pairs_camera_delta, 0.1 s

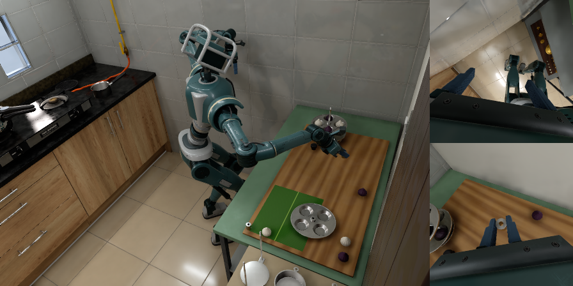R 577 45 1439, 78 42 46, 14 59 -79, 21. L 110 -463 2001, 12 78 61, 27 57 -78, 110. Base. Camera 1143, -12 -78 -61

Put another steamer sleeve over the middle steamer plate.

R: position x=-7 y=-44 z=+30 rotation rx=+0.1 ry=-0.9 rz=-0.3 grip=-6 | L: position x=+0 y=+0 z=+0 | base forward=+0 left=+0 turn_left=+0.0
